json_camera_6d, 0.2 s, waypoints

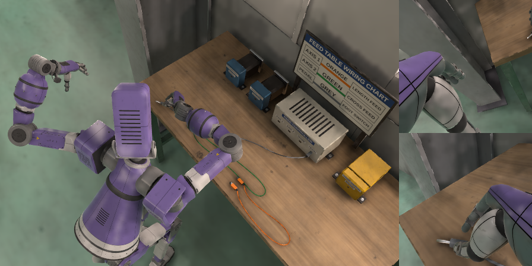R -166 -156 1861, -64 15 75, 37 -80 47, 9, tips 15 30 124, 15 64 125, 6 43 74, -10 40 66. L -556 -236 1693, 0 50 86, -61 69 -39, 96, tips 15 12 123, 21 -106 124, 4 -106 125, -13 -107 122. Base. Camera 1565, -1 -50 -86
{"right": {"position": [-0.166, -0.156, 1.861], "rotation": [-0.673, -0.577, -0.463, 0.366, -0.803, 0.470], "gripper": 0.009, "thumb": [0.015, 0.030, 0.124], "index": [0.015, 0.064, 0.125], "middle": [0.006, 0.043, 0.074], "ring": [-0.010, 0.040, 0.066]}, "left": {"position": [-0.556, -0.236, 1.693], "rotation": [0.791, 0.527, -0.310, -0.611, 0.686, -0.395], "gripper": 0.096, "thumb": [0.015, 0.012, 0.123], "index": [0.021, -0.106, 0.124], "middle": [0.004, -0.106, 0.125], "ring": [-0.013, -0.107, 0.122]}, "base": [0.000, 0.000, 0.000]}

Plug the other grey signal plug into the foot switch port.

{"right": {"position": [-0.170, -0.149, 1.877], "rotation": [-0.672, -0.578, -0.463, 0.367, -0.803, 0.470], "gripper": 0.009, "thumb": [0.015, 0.029, 0.124], "index": [0.015, 0.064, 0.126], "middle": [0.006, 0.043, 0.075], "ring": [-0.010, 0.040, 0.066]}, "left": {"position": [-0.555, -0.236, 1.694], "rotation": [0.791, 0.527, -0.310, -0.611, 0.686, -0.395], "gripper": 0.096, "thumb": [0.015, 0.012, 0.123], "index": [0.021, -0.106, 0.124], "middle": [0.004, -0.106, 0.125], "ring": [-0.013, -0.107, 0.122]}, "base": [0.000, 0.000, 0.001]}
